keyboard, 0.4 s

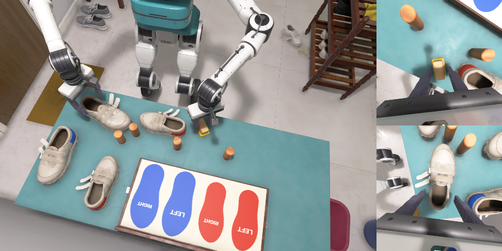R -370 870 489, 0 100 1, -48 1 -88, 99. L 91 910 414, 0 100 0, -92 0 -39, 54. Base. Camera 961, 3 91 41, 100 -3 0

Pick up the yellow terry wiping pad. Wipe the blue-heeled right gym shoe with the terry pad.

R> f44 L> d1 f19
